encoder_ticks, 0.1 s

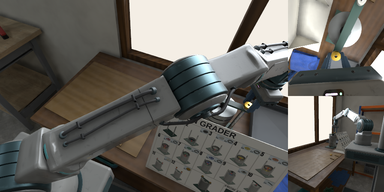R joints 53 62 19 44 -17 75 -151, 541 -508 247, 1 0 -100, 93 36 1, 30. Torso joints 588. Base. Camera 59 -265 753, 59 21 -78, 35 -94 2
2655,2758,2262,2548,1856,2906,330,30,588,0,0,2048

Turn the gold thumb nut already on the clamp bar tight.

2649,2757,2244,2548,1872,2904,426,25,588,0,0,2048
